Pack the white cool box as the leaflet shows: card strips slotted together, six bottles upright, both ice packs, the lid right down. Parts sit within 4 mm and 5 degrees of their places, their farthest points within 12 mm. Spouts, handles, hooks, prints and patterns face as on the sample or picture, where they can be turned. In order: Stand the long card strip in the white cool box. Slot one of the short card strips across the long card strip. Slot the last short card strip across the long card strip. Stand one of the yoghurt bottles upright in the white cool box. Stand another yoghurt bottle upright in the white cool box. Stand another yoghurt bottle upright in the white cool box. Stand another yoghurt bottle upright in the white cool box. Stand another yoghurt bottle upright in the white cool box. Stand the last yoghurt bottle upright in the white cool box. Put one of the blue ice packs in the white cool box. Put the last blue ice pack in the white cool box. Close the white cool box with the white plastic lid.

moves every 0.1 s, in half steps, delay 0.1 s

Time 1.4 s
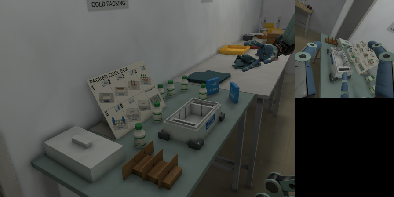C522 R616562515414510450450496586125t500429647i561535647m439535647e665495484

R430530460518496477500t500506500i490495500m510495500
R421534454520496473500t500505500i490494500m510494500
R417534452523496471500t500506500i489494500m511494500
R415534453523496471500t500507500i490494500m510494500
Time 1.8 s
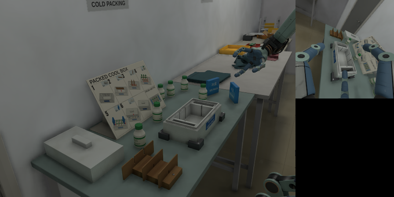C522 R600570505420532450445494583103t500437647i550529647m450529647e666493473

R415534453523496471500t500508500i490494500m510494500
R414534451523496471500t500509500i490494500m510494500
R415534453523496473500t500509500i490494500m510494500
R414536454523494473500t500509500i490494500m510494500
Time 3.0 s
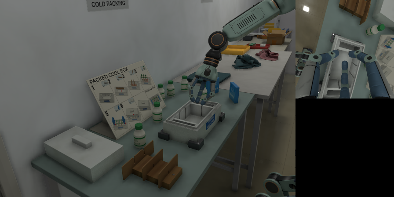C522 R545595473466591475431494573025t500477647i517510647m483510647e647499479

R410536449521494472500t500513493i479488488m521488488
R412536451521496472500t500505498i494497497m506497497
R413536453521496475500t500511496i491495494m509495494
R419532455519496479500t500496504i509506505m491506505
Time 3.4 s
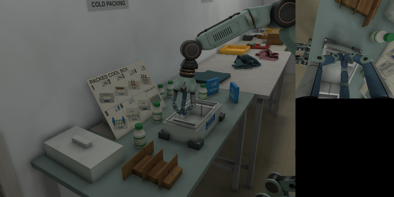C522 R526603462488599490428498569002t500487643i507503642m493503642e621513474

R439524465514496485500
R462514479510498490500
R480508490
R490504497502500499500m499501500
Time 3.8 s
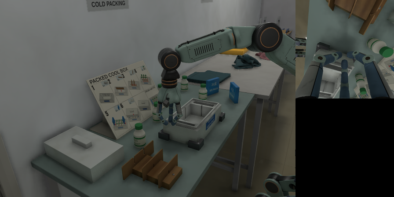C522 R515608455500600500426500567016t500484646i514508646m486508646e603532465

Ri500501500m500501500
hold
R500498500
B502502502
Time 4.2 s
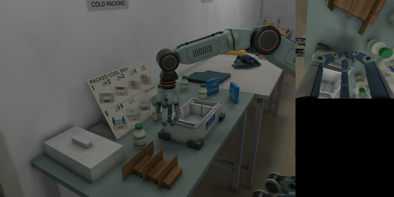C522 R515608455500600500426500567018t500483647i515508647m485508646e601534464

B507508506
B514516511
B520523516
B525529520
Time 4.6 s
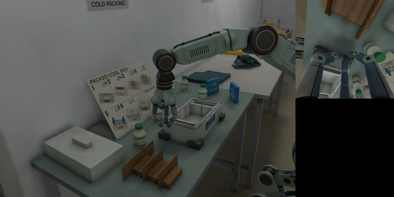C522 R510608451499600500424500566018t500483647i515509647m485508646e597534463

B527531522
B528533523
B527531522
B524527519
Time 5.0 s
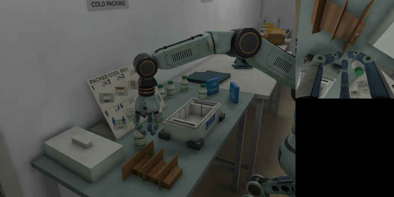C522 R493608438500600500420500560018t500483647i515509647m485508646e580534456

B519522516
B513515511
B506508505
hold
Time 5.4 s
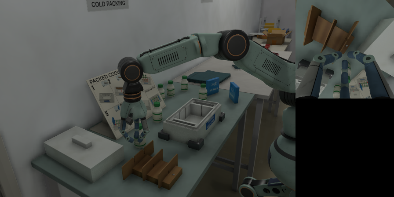C522 R483608428500600500418500557018t500483647i515509647m486508646e568534449

hold
hold
hold
hold
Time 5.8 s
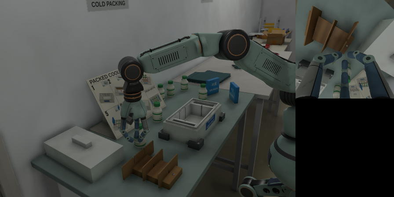C522 R483608428500600500418500557018t500483647i515509647m486508646e568534449

hold
R500510500
R502522499
R503540498
R504554499
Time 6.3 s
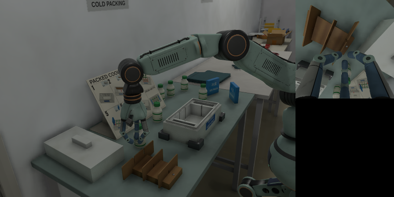C522 R483610428500600500418500557018t500483647i515509647m486508646e567534449

R502556499
R502550499499500498500
R502538499
R500528500500500500500
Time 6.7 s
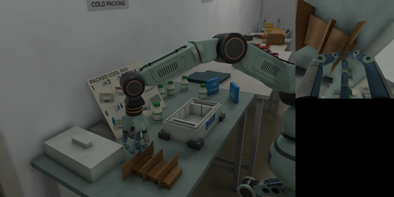C522 R484622428500600500418500557018t500483647i515509647m486508646e566537449

R500512500
hold
R500500500
hold
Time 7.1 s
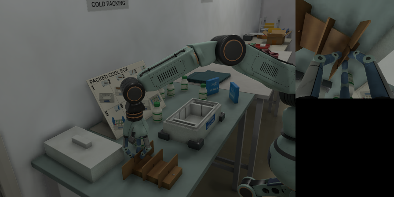C522 R484625428500600500418500557018t500483647i515509647m486508646e565538449

Rt500505500i496497500m504498500
hold
Rt500505500i495497500m504497500
Rt500505500i495497500m504497500
Rt500505500i495497500m504497500
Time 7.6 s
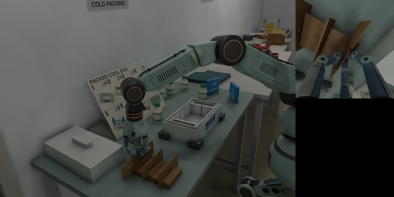C522 R484625428500600500418500557007t500489647i510506647m490506647e565538449

Rt500500499i499500500m505497500
Rt500499499i500500499m506497499
Rt500504499i495497498m504498498
Rt500510497i490494495m507495495
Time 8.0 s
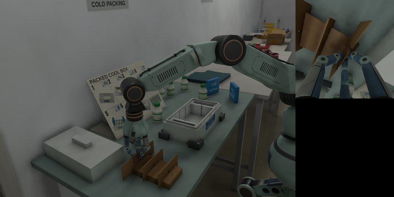C522 R484625428500600500418500557005t500488647i509506647m493505648e565538449

Rt500513494i486492492m511493492
R500498500t500513493i486491491m513491491
R500488500m513491491
R500474500
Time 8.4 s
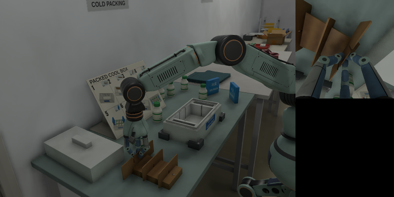C522 R484625428500600500418501557001t500491647i506505647m493505647e565538449

R501452502
R505434506
R520422520
R535418537
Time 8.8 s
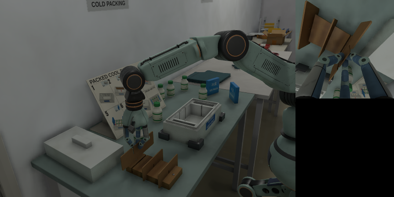C522 R485613429500600500418500557001t500491647i506505647m494505646e567534449

R549434553i488490491m512490491
R559454563
R568470572
R572482574m511491492
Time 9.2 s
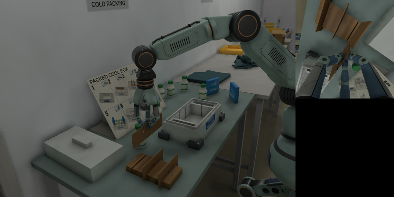C522 R496600441500600499418500557001t500491647i506505646m494505646e578520456

R572492574
R570498575
R569500573
R569500573
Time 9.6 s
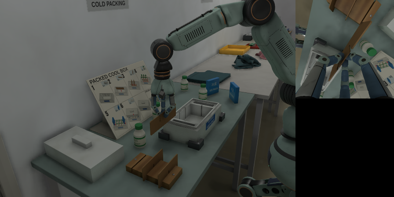C522 R511599458500600499418500557001t500491647i506505646m493505646e592508465

R572500576
R573500575
R572500574
R569502573t500513493m510490493
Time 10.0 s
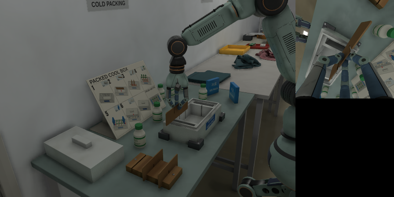C522 R529599476500600499418500557001t500491647i506505646m493505646e609500471

R570504575
R570508575
R563514565
R552520556
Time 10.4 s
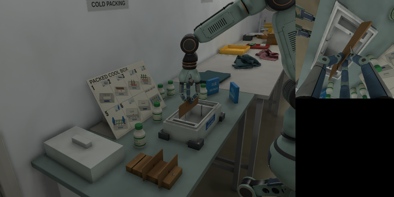C522 R542600491500600499418500557001t500491647i506505646m493504647e617497472

R529524533
R511524512
R503516500
R500504500
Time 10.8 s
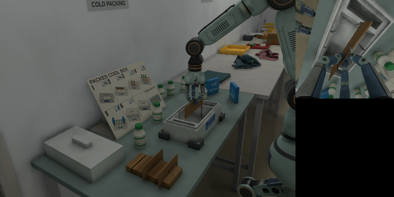C522 R547605497500600499418500557001t500491647i506505646m493504647e619497473

Rt499513493i489489492
hold
hold
R497504500500498500500
R497506500500496500500
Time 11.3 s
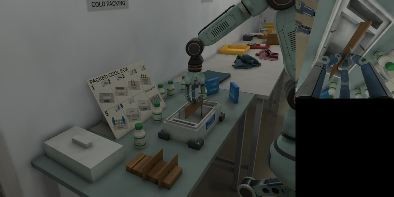C522 R547605497500600500418500557001t500491647i506504646m493504647e618497473

R498508501500496500500
R500508500
R500508500
R500508500
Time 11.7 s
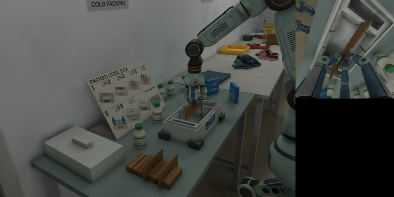C522 R547607497500600500417500555001t500491647i506504646m493504647e617497474

R500508500
Rt499514492m509490493
hold
hold
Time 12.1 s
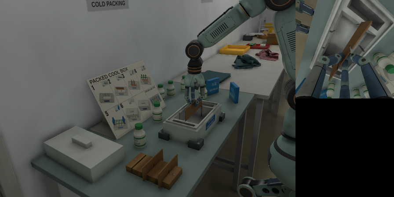C522 R547607497500600500417500555001t500491647i506504646m493504647e617498474

R500500500
R500492500
R500488500
R500490500
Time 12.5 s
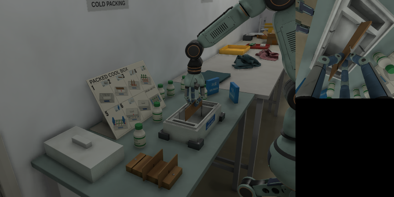C522 R547607497500600500417500555001t500491647i506504646m493504647e617497474

R500494500
Rt499514492i490490492
hold
hold
R502502499498502501500
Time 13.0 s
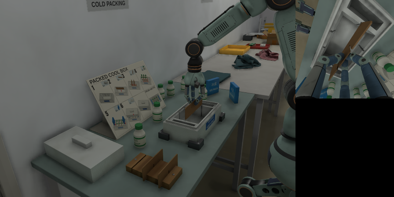C522 R547606497500600500417500555001t500491647i506504646m493504647e618497473

R503504500
R501506502
R500506500
R499508498
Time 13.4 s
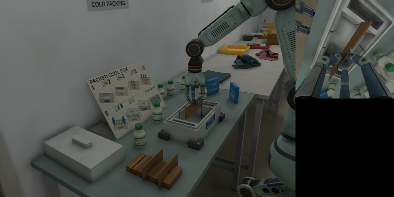C522 R547606497499600499417500556001t500491647i506504646m493504647e618497474

R500510500
hold
hold
Rt499514492i491489493m508490494
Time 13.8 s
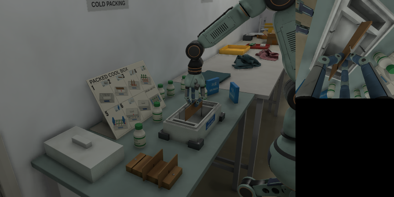C522 R547608497499600499417500556001t500491647i506504646m493504647e617498474

hold
R500502500
R500512500
R500522500
R499534498
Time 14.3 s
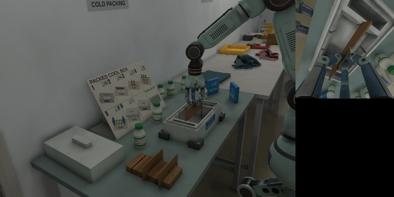C522 R547611497500600499417500556001t500491647i506504646m493504647e616498474

R499542498
R500544500
R500540500
R500532500501500502500
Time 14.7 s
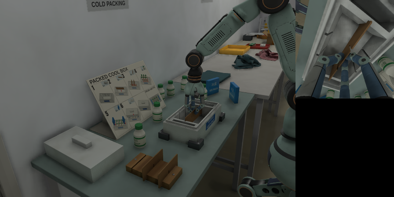C522 R547620497500600499417500556001t500491647i506504646m493504647e611500476

R500522500
R502512499
R500504500
hold
